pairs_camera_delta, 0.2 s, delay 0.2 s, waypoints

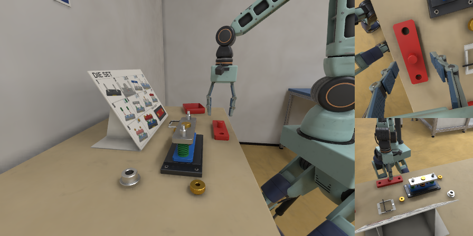R 180 -30 670, 0 95 31, -99 -5 16, 75. Base. Camera 272, -1 -95 -30

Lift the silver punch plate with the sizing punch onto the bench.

position x=-82 y=-29 z=-108 rotation rx=-0.6 ry=+0.1 rz=-0.2 | base forward=+0 left=+0 turn_left=+0.0
